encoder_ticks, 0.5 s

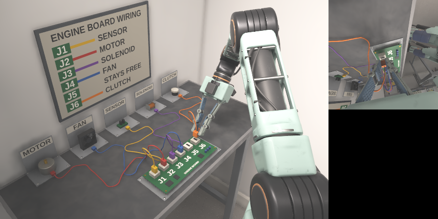R joints 57 54 -10 74 30 83 -154, 344 -381 69, 13 57 -81, -97 23 0, 17. Torso joints 325. Camera 68 354 694, 41 -71 -57, -87 -49 -1
2695,2664,1933,2894,2384,2998,300,17,325

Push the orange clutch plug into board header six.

2692,2666,1932,2896,2382,2990,302,0,325
